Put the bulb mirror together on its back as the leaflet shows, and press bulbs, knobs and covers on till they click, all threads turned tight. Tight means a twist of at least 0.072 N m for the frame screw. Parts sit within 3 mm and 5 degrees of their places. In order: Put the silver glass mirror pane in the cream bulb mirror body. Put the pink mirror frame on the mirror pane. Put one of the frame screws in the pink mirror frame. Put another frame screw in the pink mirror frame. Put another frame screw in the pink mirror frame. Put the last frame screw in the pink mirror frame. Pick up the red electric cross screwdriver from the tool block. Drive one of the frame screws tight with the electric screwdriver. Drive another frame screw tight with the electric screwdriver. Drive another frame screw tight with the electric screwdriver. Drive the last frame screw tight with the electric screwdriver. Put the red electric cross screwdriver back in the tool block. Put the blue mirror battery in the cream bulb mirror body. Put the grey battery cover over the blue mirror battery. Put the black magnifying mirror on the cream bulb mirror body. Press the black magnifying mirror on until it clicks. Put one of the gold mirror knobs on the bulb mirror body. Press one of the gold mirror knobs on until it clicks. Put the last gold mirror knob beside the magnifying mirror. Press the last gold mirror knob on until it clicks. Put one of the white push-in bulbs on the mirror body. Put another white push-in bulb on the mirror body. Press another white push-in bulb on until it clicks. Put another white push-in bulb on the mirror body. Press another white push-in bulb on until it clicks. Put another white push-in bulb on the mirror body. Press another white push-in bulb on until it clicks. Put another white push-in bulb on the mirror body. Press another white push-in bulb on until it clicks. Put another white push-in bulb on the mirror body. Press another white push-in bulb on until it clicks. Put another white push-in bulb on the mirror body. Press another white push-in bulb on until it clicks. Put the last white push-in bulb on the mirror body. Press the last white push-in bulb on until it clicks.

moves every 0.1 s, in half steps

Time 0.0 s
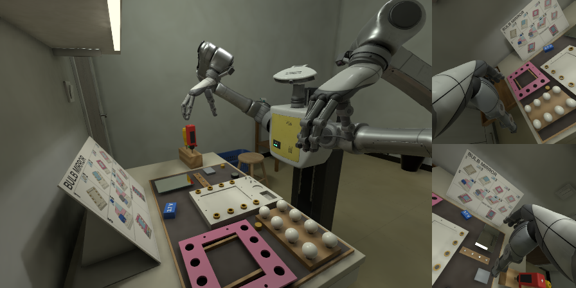C518 R483532447500600500407500462103t509490633i525612635m507613635r489613631e487500540 L556532349500600500593500537104t509510633i525388635m507387635r489387631e646540352

R501498504 L503498503
R501494504 L501494504
R503486503e500488497 L500484503e500484500
R501472501e499474496 L500470503e500470500
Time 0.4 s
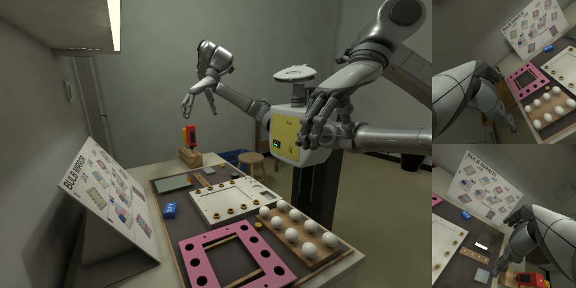C518 R483530447500600500407500462103t509490633i525612635m507613635r489613631e488499540 L556530349500600500593500537104t509510633i525388635m507387635r489387631e646539352

R503458503e499462496 L503456503e500460500
R501448504e500456497 L503448503e501450501
R501444504e502454496 L503444503e500446503
R500450503e500456497 L501450504e500450500
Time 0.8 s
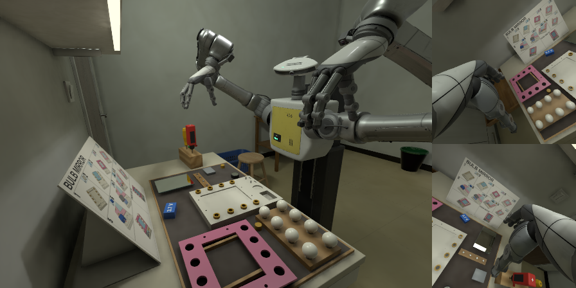C518 R483520447500600500407500463103t509490633i525612635m507613635r489613631e488490540 L557520349500600500593500538104t509510633i525388635m507387635r489387631e646530352

R501452501e500456497 L501452504e500452500
R501454501e500456497 L500454503e500454500
R503454503e500458497 L503454503e500454500
R501456504e499460499 L503454503e500456500
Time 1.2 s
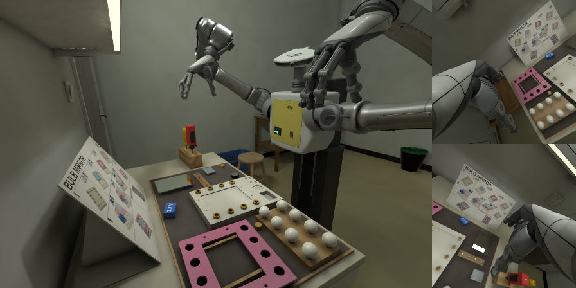C518 R483511447500600500407500462103t509490633i525612635m507613635r489613631e488481540 L556512349500600500593500538104t509510633i525388635m507387635r489387631e645520352

R501456504e499460499 L501456504e500456500
R501458504e497460497 L501458504e500458500
R501456504e499458496 L501456504e500456500
R501454501e499458496 L503454503e500454500
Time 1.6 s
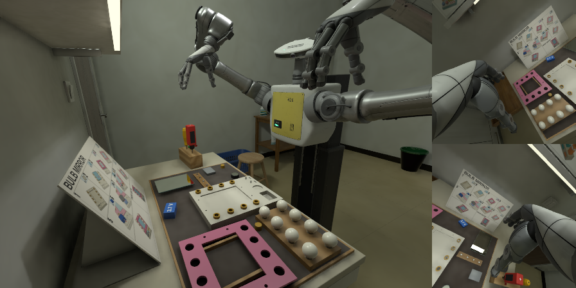C518 R483502447500600500407500463103t509490633i525612635m507613635r489613631e488472540 L556502349500600500593500537104t509510633i525388635m507387635r489387631e645511352

R503454503e499458496 L503454503e500454500
R501460504e497460497 L501460501e500460500
R501472504e496468498 L500470503e500470497
hold
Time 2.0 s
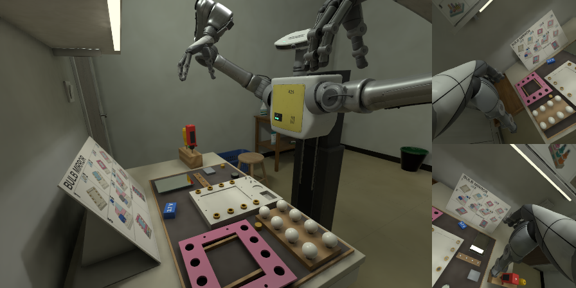C518 R483495447500600500407500462103t509490633i525612635m507613635r489613631e487464540 L556495349500600500593500537104t509510633i525388635m507387635r489387631e646504352

hold
hold
hold
hold
hold
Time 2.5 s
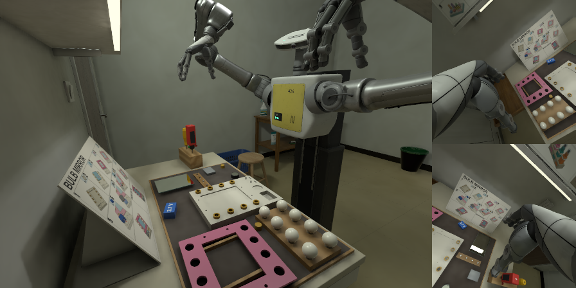C518 R483495447500600500407500462103t509490633i525612635m507613635r489613631e487463540 L556495348500600500593500537104t509510633i525388635m507387635r489387631e646503351

hold
L497504500503498500500
L493512496506494500500e493512496
L486520491507492502500e488520493
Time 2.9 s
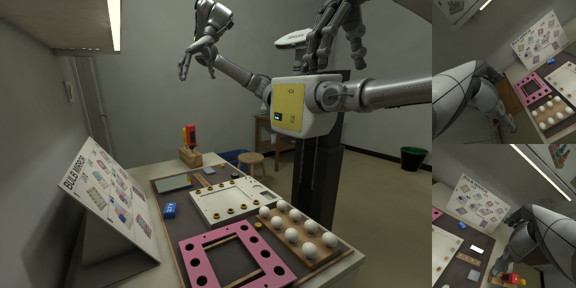C518 R483495447500600500407500462103t509490633i525612635m507613635r489613631e487463540 L556497348500600502592499539104t509510633i525388635m507387635r489387631e645504351

L478528488511490503500e483524491
L469538488516488502500e479528489
L462546489517486501500e472532488
L451554491517484501500e462536486
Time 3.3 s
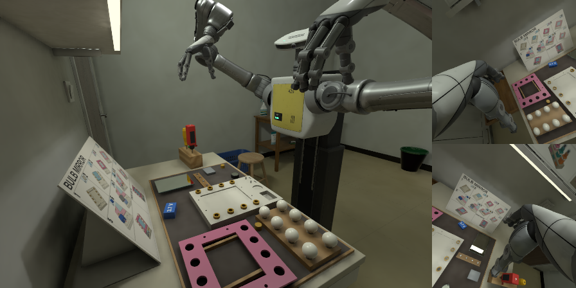C518 R483495447500600500407500462103t509490633i525612635m507613635r489613631e487463540 L549504345499599512588495546104t509510633i525388635m507387635r489387631e641510349

L441560495518484502500e454538486
Re499500499 L431564502520484501500e447542487
L420570512520484498500e437542485
L409574522519484496500e425540488
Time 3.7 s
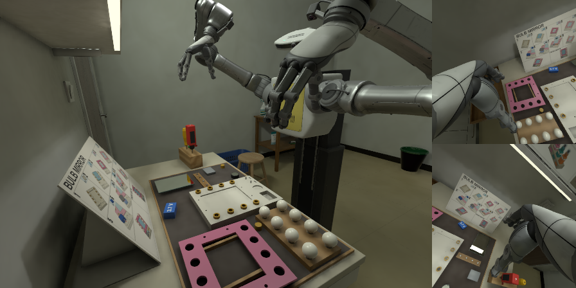C518 R483495447500600500407500462103t509490633i525612635m507613635r489613631e487463540 L537516345498597524583488554104t509510633i525388635m507387635r489387631e630517346

L400572536516486496500e417534490
L392572549513486496500e410532494
L389568560509488495500e398524499
L387564573506490495500e399514504
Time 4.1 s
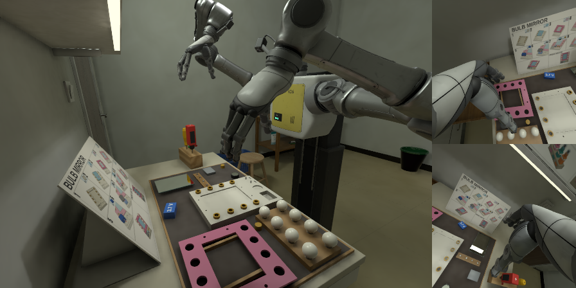C518 R483495447500600500407500463103t509490633i525612635m507613635r489613631e487463540 L516531352499594535577478561104t509510633i525388635m507387635r489387631e611523345

L390562584502492493500e394504509
L395556590497492494500e393500515
L401548596493494496500e393488521
L409542596489496497500e400478525
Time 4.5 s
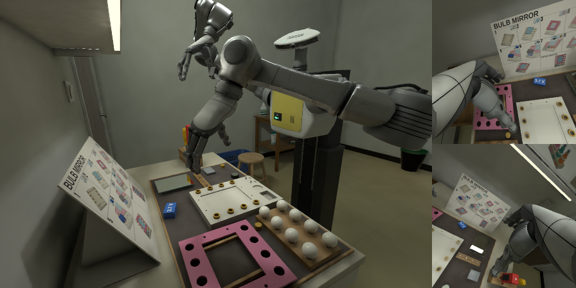C518 R483495447500600500407500463103t509490633i525612635m507613635r489613631e487463540 L491546371503594535571473565104t509510633i525388635m507387635r489387631e590522348

L419538592484496498500e401468529
L431532587480496499500e407466532
Re499502499 L439528579479496501500e414462537
L448520570480498502500e424456539
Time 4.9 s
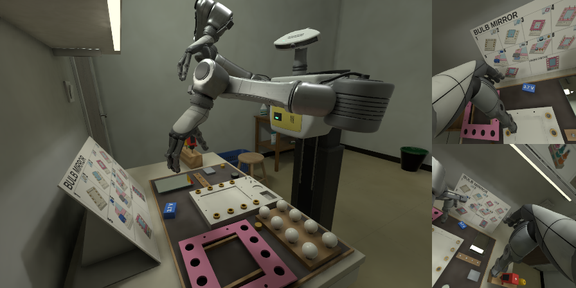C518 R483495447500600500407500463103t509490633i525612635m507613635r489613631e488462540 L476553388505597523569480570104t509510633i525388635m507387635r489387631e571514354

L457518559479498504500e432460539
L463512548480498505500e444458536
L470508539480500505500e452462534
L476504530483500505500e462466530
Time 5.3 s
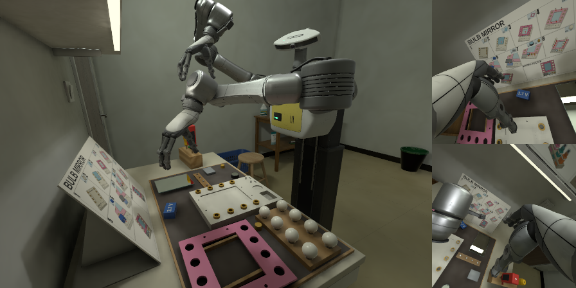C518 R483495447500600500407500462103t509490633i525612635m507613635r489613631e488463540 L468557397503599511568490573104t509510633i525388635m507387635r489387631e559505362

L484502524486500505500e469472526
L488502517490498504500e474484522
L493498510493500501500e480492516
L497498506496500501500e491494508
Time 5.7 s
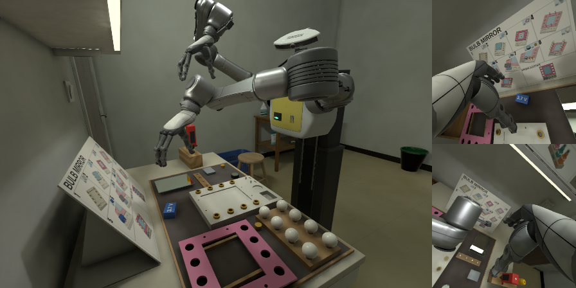C518 R483495447500600500407500462103t509490633i525612635m507613635r489613631e488462540 L464557400500600501568499573104t509510633i525388635m507387635r489387631e554501366

hold
hold
hold
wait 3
L504496504
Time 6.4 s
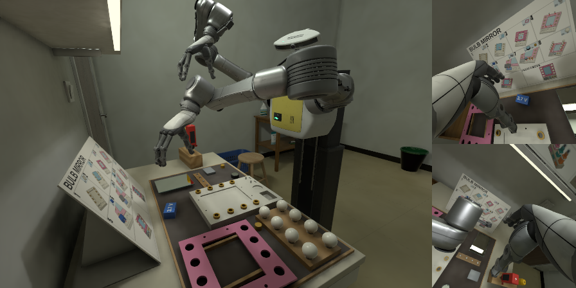C518 R483495447500600500407500462103t509490633i525612635m507613635r489613631e488463540 L464557400500600500568500573104t509510633i525388635m507387635r489387631e554500366

hold
hold
hold
B500501503
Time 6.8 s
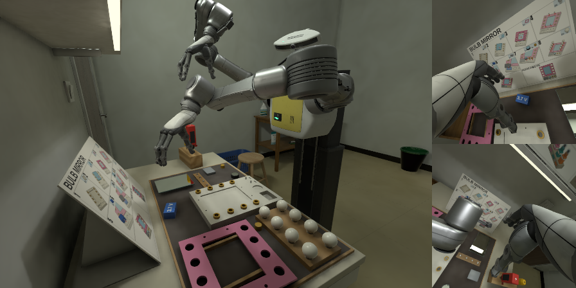C518 R483495447500600500407500462103t509490633i525612635m507613635r489613631e488463540 L464557401500600500568500573104t509510633i525388635m507387635r489387631e554500366

B498504514
B496509531
L506498497 B494514547
B493517560
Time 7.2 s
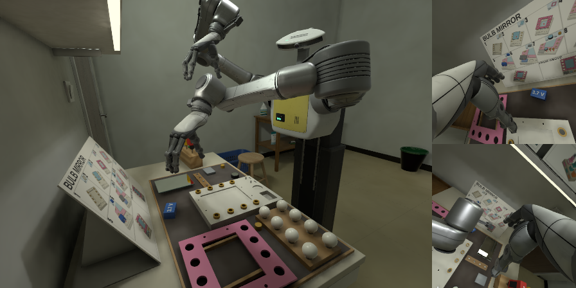C518 R492495432501600500412500453103t509490633i525612635m507613635r489613631e488463528 L478557384500600499560500580104t509510633i525388635m507387635r489387631e568500360

B492519566
B491519565
B492517558
B494513546
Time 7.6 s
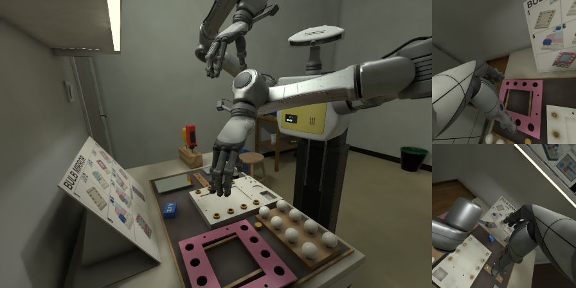C518 R514495406500600501421500439103t509490633i525612635m507613635r489613631e492463500 L508557356500600500545500589104t509510633i525388635m507387635r489387631e601500349

B497508529
hold
hold
hold
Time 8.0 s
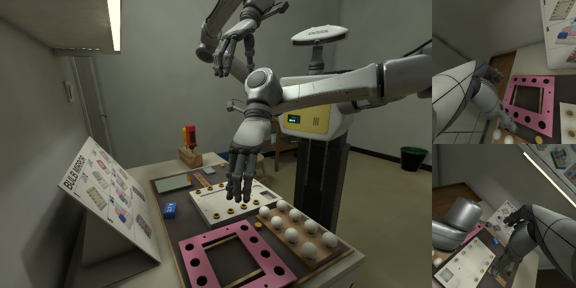C518 R517495402500600500423500436103t509490633i525612635m507613635r489613631e493463492 L513557352500600500542500591104t509510633i525388635m507387635r489387631e610500347

hold
hold
hold
hold
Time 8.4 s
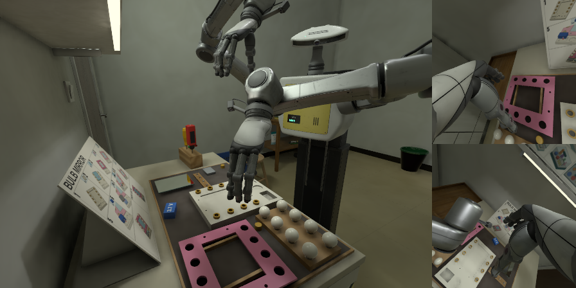C518 R518495402500600500423500436103t509490633i525612635m507613635r489613631e494463492 L514557352500600500542500591104t509510633i525388635m507387635r489387631e610500347

hold
hold
hold
hold
Li499500500m500504500
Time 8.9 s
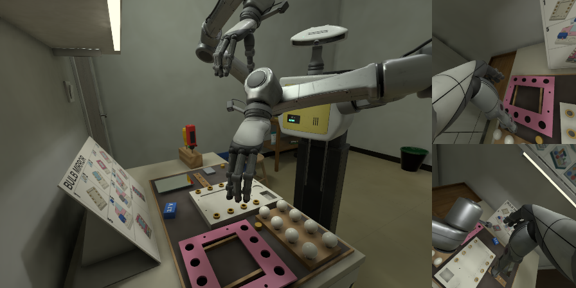C518 R517495402500600500423500436103t509490633i525612635m507613635r489613631e494463492 L513557352500600500542500591104t509510633i525388635m507387635r489387631e610500347

Li497500500m499525496r499517501
Li494500500m499554477r499546491
Li493500500m500557458r500566460
Lm501536454r501550443
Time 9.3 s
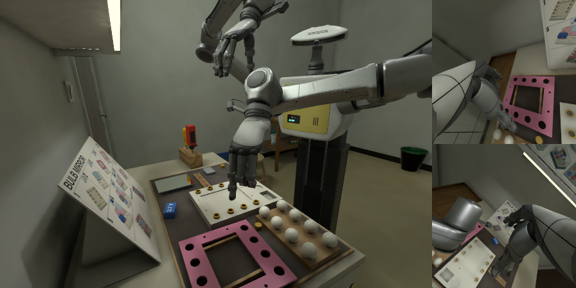C518 R517495402500600500423500436103t509490633i525612635m507613635r489613631e494463492 L513557352500600500542500591077t509510633i518388634m505447604r488447608e610500347

Lm501513471r502522452
Lm501503489
Lm500501494r500500493
Lr500500498
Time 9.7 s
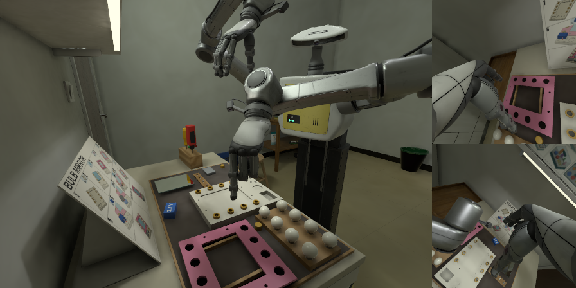C518 R517495402500600500423500436103t509490633i525612635m507613635r489613631e494463492 L513557352500600500542500591073t509510633i517389635m507453582r489457572e610500347

Ri499500500m500496500
Ri497500500m499475496r499483501
Ri494500500m499446477r499454491
Ri493500499m500443458r500434460
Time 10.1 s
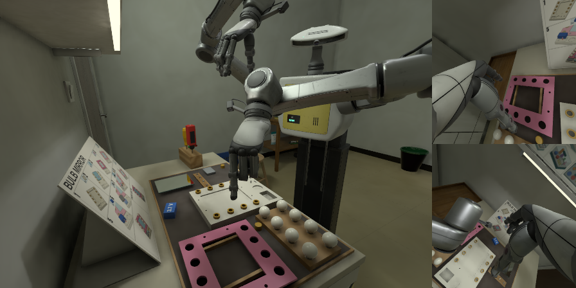C518 R517495402500600500423500436085t509490633i520612635m506571623r488580628e494463492 L513557352500600500542500591073t509510633i517389635m506453581r489457572e610500347

Rm501464454r501450443
Rm501487471r502478452
Rm501497489
Rm500499494r500500493
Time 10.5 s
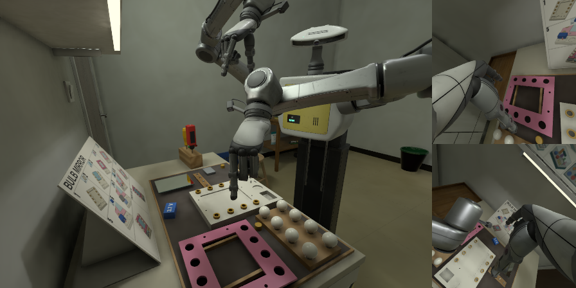C518 R517495402500600500423500436073t509490633i517612634m507547585r489543573e494463492 L513557352500600500542500591073t509510633i517389635m506453581r489457572e610500347

hold
hold
hold
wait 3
R490512510499508496500t501505501i500491502 L493502512503496500500t501495501i499504501
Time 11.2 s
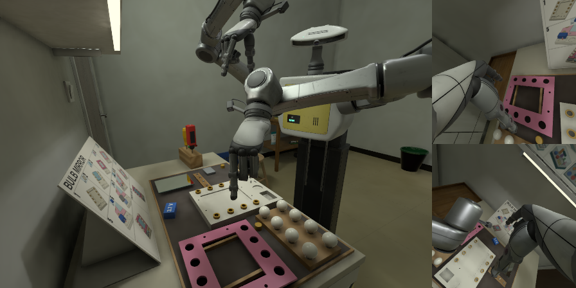C518 R517495402500600500423500436073t509490633i517612634m506547581r489543572e494463492 L513557352500600500542500591073t509510633i517389635m506453581r489457572e610500347

R477528519497516491500t501509501i499488502 L484508524508492500500t501491501i499507501
R461544528496524487500t502511500i500486501 L475512535511490500500t502489500i500509500
R452552537496530484500t502510500i500488500 L470514539511488500500t502490500i500507499
R449558539498534483500t502509500i500490500 L467516544513484499500t502491500
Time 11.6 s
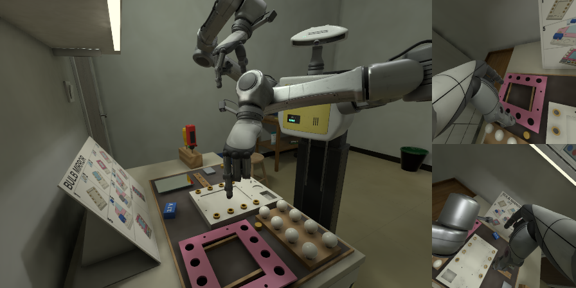C518 R512502406507600498416505446056t510500634i516598636m506547581r489543572e488468497 L510559357500600506537495593057t510500634i516400637m506453581r489457572e604502349

R451558538498534483500t502510500i500490500 L464518547516482499500t502490500i500504499
R451558535498534483500t502511500i500490500 L463518551517482501500t502489500i500507500
R451560538496534481500t502511500i500489500 L463518551517482501500t502489500i500510500e447516528
R452560537496534481500t502510500i500489500 L463520551517484501500t502490500i500511500e448514529
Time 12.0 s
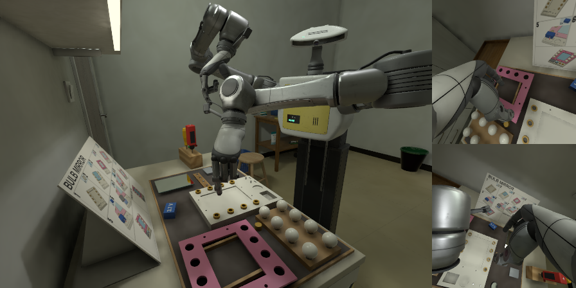C518 R502514413518598493406515468037t512513634i517585636m506547581r489543572e482476505 L502564367498598517525484595042t512487634i516407635m506453581r489457572e593505354

R451558538496534484500t502509500i500489500 L462518550517484501500t502491500i500511500
R452558537496534484500t501508500i500489500 L464520550517482501500t501492500i500511500
R454558535498534483500t501507500i499494499 L464520550517482501500t501493500i500511500
R454560535498534483500t501508500i499495499 L464520550516482502500t501494500i500511500
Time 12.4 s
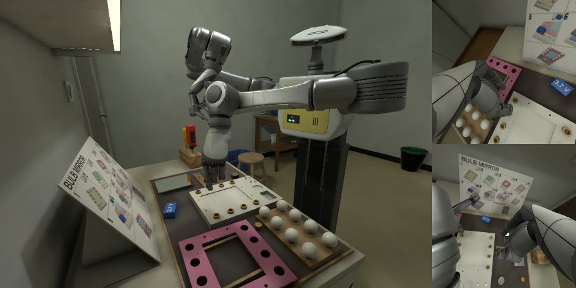C518 R490528421529594483404528494018t514524634i517571636m507547581r489543572e477485514 L493569379495595530511470595022t514476634i516422636m506453581r489457572e584509360

R452560537498534483500t500501500i500495499 L466520548516482502500t501492500i500505500
R452560537495534483500t501513496i503482495m500500497r500501498 L466520548517482501500t500498500i500505500
R453560538495534483500t500501500i500499500m500500499r501500500 L464520550517482501500t501497500i500504500
R453560538498534483500t500502501 L464520550517482501500t500501500i500502500
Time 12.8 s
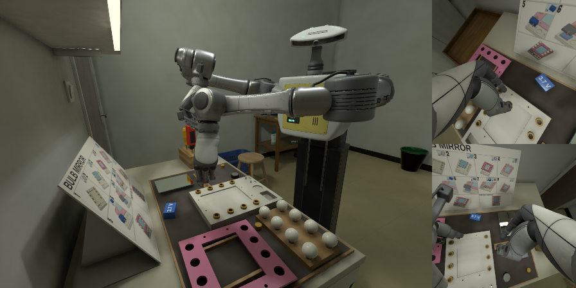C518 R480541428535589472410540516003t516534632i518559633m507547579r489544570e474493524 L484573390491591541499459591013t515470634i517429636m507453581r489457572e575514366

R454558535498534483500m500500502r500500501 L464520550517482501500t501491498i501509497m500500498r500500498e460518540
R455558534496534484500t500503500i500498500m500500501e495534535 L466520548518482502500t500500501i500501500m500500499r500499500
R455560537496534484500t502517495i503484495m500500497r500501497 L466520548517482503500t500501500i499500500
R455558537496534484500t500501500i499502501m500499500r501500500 L467520547516482502500t500494499i500506499m500500499r500500499
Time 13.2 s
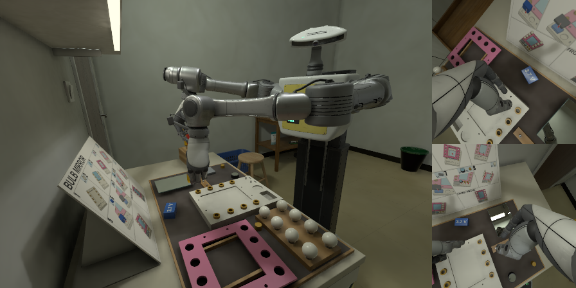C518 R470553435538584461422551536003t516535633i518562634m507547580r489544571e473500532 L476577400484585550488448585009t515468634i517433635m507453579r489456571e568518374

R456560535496534481500i499507502m500500501r500500501 L466522548517482501500t500499500i499499500m500500501r500501500
R456560535496534481500m500500502 L464520550517482501500
R455560537496534484500 L466522548517482501500i499495501r500500501
R455558537496534484500 L467522550516484502500
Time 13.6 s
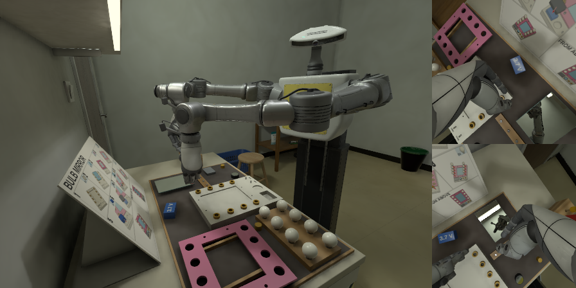C518 R460566442537578450440562551008t516533634i517568636m507547581r489544572e473508539 L468582411478579558477438575008t516467634i517433635m507453580r489457571e562523383

R456558535496534484500 L467522550516484502500
R456560535496534484500 L467524550513486502500
R456562535496532484500 L467526547510488502500
R455568537496524487500 L473528539507492502500
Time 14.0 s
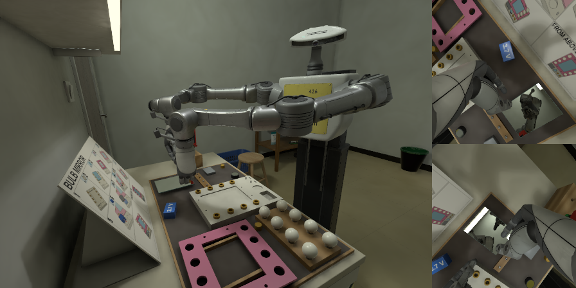C518 R451577448533573440459568561009t516532634i517568636m507547581r489544572e473515545 L461587420472573562471432567008t516467634i516432635m507453580r489457571e556528394

R455572534499516493500 L481526532506494503500
R468564524 L488524522
R483550514 L492522515501498501500
R496528507 L500512506
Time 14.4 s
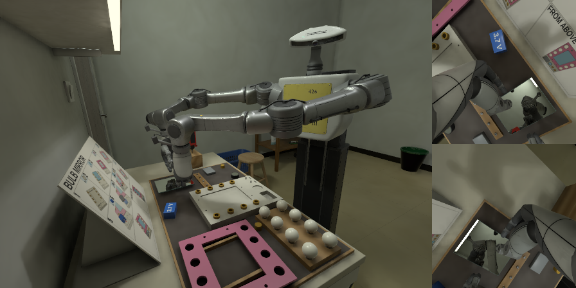C518 R443591454532571437469571563009t516532634i517568636m507547581r489544572e473522546 L456592426469571564469429564008t516467634i516432635m507453580r489457571e553531402

hold
L506498500
hold
hold
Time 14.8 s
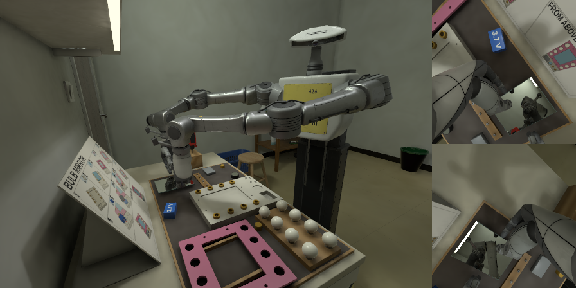C518 R442594455531571437469571564009t516532634i517568636m507547581r489544572e474523546 L455594427469571564469429564008t516467634i516432635m507453580r489457571e553531403

hold
R503496500 L506496500
R504494499 L509496497
hold
hold
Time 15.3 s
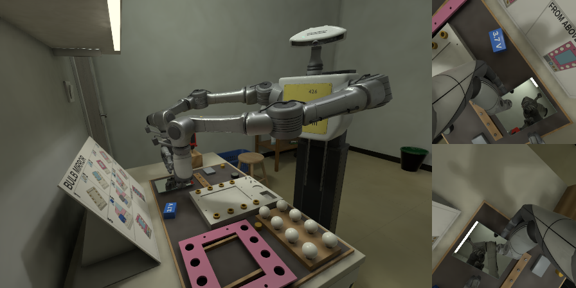C518 R442593454531571437469571564009t516532634i517568636m507547581r489544572e474522546 L456594427469571563469429564008t516467634i516432635m507453580r489457571e553531402

hold
hold
R504510499 L504508504
R506522497 L503520506
R506526497 L503524506e489504527
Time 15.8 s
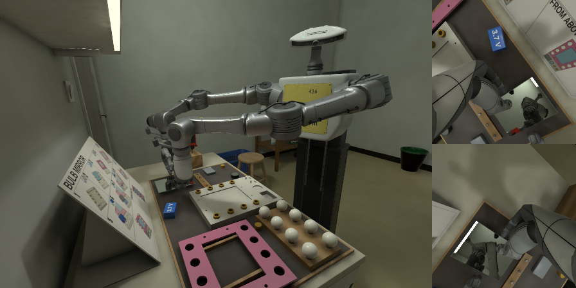C518 R442596454531571437469571564009t516532634i517568636m507547581r489544572e473524546 L456596427469571564469429564008t516467634i516432635m507453580r489457571e553532403

R504520499 L503516506e491496522
R504508499 L504506502
hold
hold
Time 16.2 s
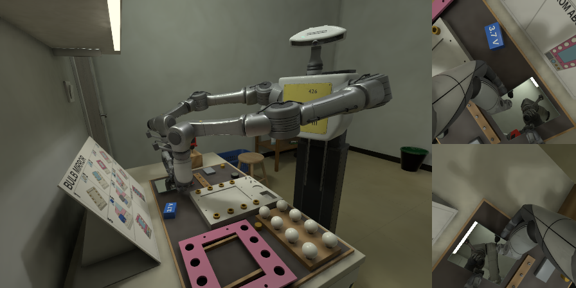C518 R443599454531571437469571564009t516532634i517568636m507547581r489544572e474525545 L455599428469571564469429564008t516467634i516432635m507453580r489457571e553532404

hold
R506498495 L503498506
R507498490 L500498511e485492531
R510496485 L498496516e486488535
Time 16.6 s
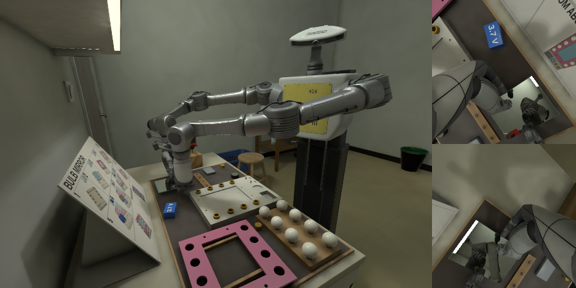C518 R443599453531571437469571564009t516532634i517569636m507547581r489544572e473525545 L455599428469571564469429564009t516467634i516432635m507453580r489457571e552531406

R510494485 L498494516e488488534
R509496486499500499500i500498499 L501496516e489494529
Ri500495499 L501498513e491496525
R509496489i500493499 L501496513i501506499e488494522
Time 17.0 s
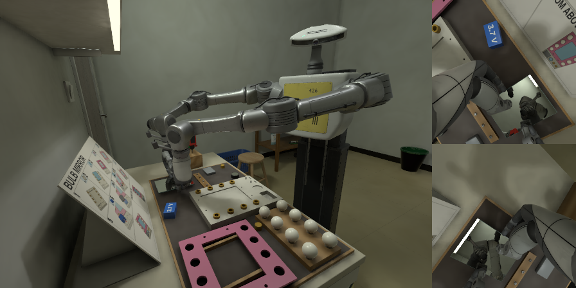C518 R444598452531571437469570564012t516532634i516574636m507547581r489544572e473525543 L454598429469571563469430564011t516467634i516426636m507453580r489457571e551529408

R507490490i500492499 L502490511i501507499e492490515
R507484490i501491498 L502484511i501509499
R509482492i501488498 L504480510i501511499
R510480493i502487497 L504478510i502512498
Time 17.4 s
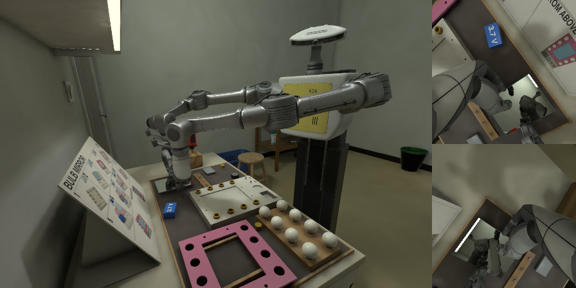C518 R444596452531571437469570564013t516532634i515575636m507547581r489544572e473524544 L454596430469572563469430564013t516467634i515424637m507453580r489457571e551526407

R507476493i502486497 L504474507i502515497
R515468489i502485497 L511468503i502516496
R526464481i502484496 L524466497i502517496
R551472463i502484496 L549474479i503518496
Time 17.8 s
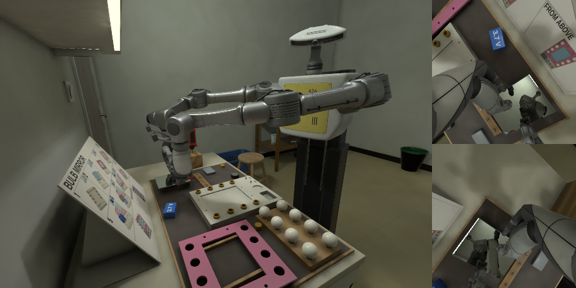C518 R445591451531571437469570564012t516532634i516574636m507547580r489544572e473521544 L456590428469572562469430565012t516467634i515426636m507453580r489457571e552522402

R575484446i502483496 L572486463i503518495
R590494438i503483495 L585494453i503518495
R590496438i503482495 L585496453i503518495
R590496441i503482495 L583498457
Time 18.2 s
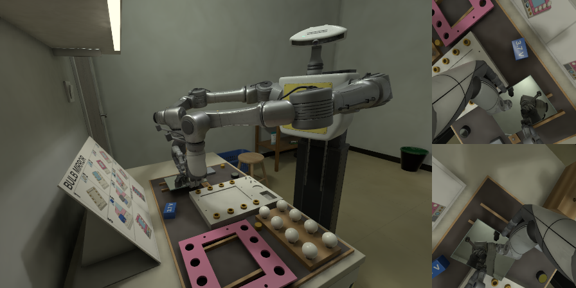C518 R458589442530572437469570564011t516532634i516572636m507547580r489544572e472521539 L469589419468572562469430565010t516467634i516429636m507453580r489457571e565520379

R590496441i502483495e495504447 L582496459i502517495
R591496439i502483495 L583498457
R590496438i503482495 L582498456
R591496437 L584498455
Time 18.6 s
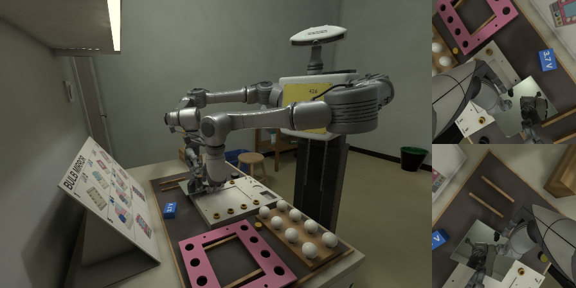C518 R477589431530572437469570565010t516532634i516570635m507547580r489544572e471521530 L489589407468572562469430565009t516467634i516431635m507453580r489457571e580520363

R591498439 L582496456e567496448
R591498439 L582498456e568494453
R587500441 L578502460e568498458
R567512454 L559514472e552510471
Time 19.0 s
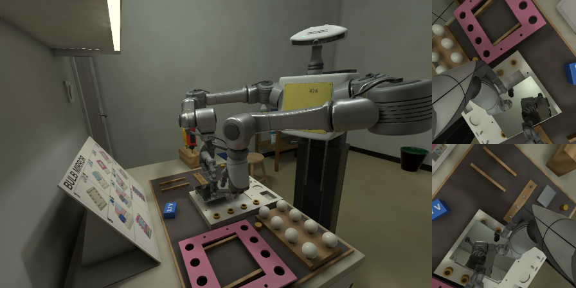C518 R493589420531572437469570565009t516532634i517568635m507547580r489544572e472522517 L505589396469572562468430564009t516467634i516431635m507453580r489457571e596518352

R542518469 L534520487
R522516485 L513518502
Ri502486496
hold
